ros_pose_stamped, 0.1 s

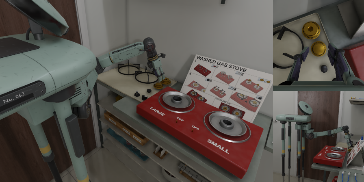R 836 -98 951, 34 -19 -92, -49 -87 0, 60. Base. Camera -103 -522 1459, 71 46 -53, 55 -83 3
pose: {position: {x: 0.8364, y: -0.0981, z: 0.9506}, orientation: {x: 0.948, y: -0.249, z: 0.193, w: 0.052}}
gripper: {position: 0.0598}
base: {forward: 0.0000, left: 0.0000, turn_left: 0.000}

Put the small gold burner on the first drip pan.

pose: {position: {x: 0.8358, y: -0.0989, z: 0.9347}, orientation: {x: 0.948, y: -0.249, z: 0.194, w: 0.051}}
base: {forward: 0.0001, left: 0.0000, turn_left: 0.000}
